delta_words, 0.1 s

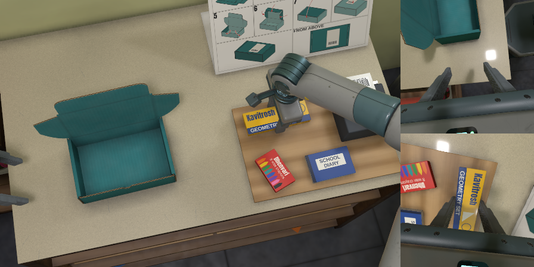R 196 1301 481, 0 100 0, -24 0 97, 57. L -405 1194 287, 33 94 9, 24 0 -97, 83. Base. Camera 1324, 0 95 32, 100 0 0

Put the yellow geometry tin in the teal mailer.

R up 12 close 12 L right 0 B500500500
